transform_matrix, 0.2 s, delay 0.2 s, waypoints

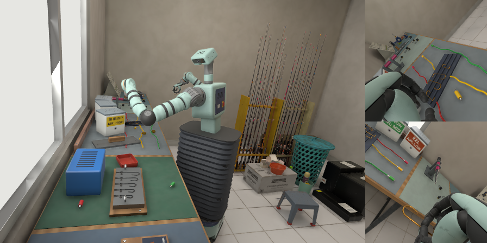R 493 -398 215, 0 -1 -100, 91 42 -1, 0, tips 15 33 90, 16 44 92, 5 38 54. L 479 290 179, -3 -2 -100, -57 82 0, 5, tips 14 -27 90, 15 -52 92, 6 -37 63. Base. Camera -449 1481 569, 39 -88 -29, -89 -44 12
right matrix: -0.423 0.906 -0.005 0.493 0.906 0.423 -0.008 -0.398 -0.006 -0.008 -1.000 0.215; gripper: 0.000; thumb: 0.015 0.033 0.090; index: 0.016 0.044 0.092; middle: 0.005 0.038 0.054
left matrix: -0.820 -0.571 -0.031 0.479 -0.570 0.821 -0.022 0.290 0.038 0.000 -0.999 0.179; gripper: 0.005; thumb: 0.014 -0.027 0.090; index: 0.015 -0.052 0.092; middle: 0.006 -0.037 0.063
base: 0.000 0.000 0.000

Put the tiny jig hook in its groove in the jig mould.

right matrix: -0.423 0.906 -0.004 0.494 0.906 0.423 -0.007 -0.398 -0.004 -0.007 -1.000 0.215; gripper: 0.001; thumb: 0.015 0.036 0.088; index: 0.017 0.041 0.089
left matrix: -0.981 -0.176 -0.079 0.480 -0.175 0.984 -0.016 0.216 0.080 -0.002 -0.997 0.151; gripper: 0.004; middle: 0.005 -0.036 0.063
base: 0.000 0.000 -0.001
